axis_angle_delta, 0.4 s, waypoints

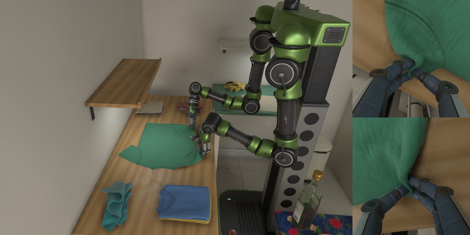R 428 -184 24, 2 1 -100, -10 -100 -1, 0, tips 0 -11 145, 12 4 146, -12 3 147. L 360 68 25, 0 0 -100, 50 -86 0, 0, tips 0 8 145, 12 -4 147, -12 -4 146. Base. Camera 395 1179 891, 8 -86 -51, -100 -9 -1

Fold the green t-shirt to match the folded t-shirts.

right position: -0.1 -0.1 -0.1; rotation: -0.33 0.14 0.93 0.1; thumb: 0.0 0.4 -0.4; index: 0.0 0.2 -0.2; middle: 0.0 0.2 -0.3
left position: -0.1 0.0 -0.3; rotation: 0.02 -0.54 0.84 0.5; thumb: 0.0 -0.3 -0.4; index: 0.0 -0.1 -0.3; middle: 0.0 -0.2 -0.2
base: 0.0 0.0 0.0
